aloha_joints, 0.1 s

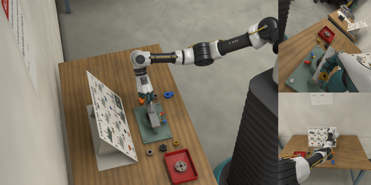R joints 43 34 50 62 -101 -94, 491 -439 115, 1 0 -100, 21 98 0, 17, tips 14 32 124, 24 64 125, 5 65 124, -10 42 56, -22 42 51. Torso joints 447. Base. Camera 1062 681 1562, -28 -61 -74, -88 48 -5
[0.743, 0.601, 0.874, 1.079, -1.766, -1.632, 0.18, 0.014, 0.032, 0.124, 0.024, 0.064, 0.125, 0.005, 0.065, 0.124, -0.010, 0.042, 0.056, -0.022, 0.042, 0.051, 0.447, 0.000, 0.000, 0.000]

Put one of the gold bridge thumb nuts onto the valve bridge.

[0.745, 0.599, 0.863, 1.075, -1.761, -1.640, 0.03, 0.016, 0.059, 0.113, 0.021, 0.049, 0.120, 0.005, 0.051, 0.119, -0.011, 0.042, 0.057, -0.021, 0.041, 0.052, 0.447, 0.000, 0.000, 0.000]
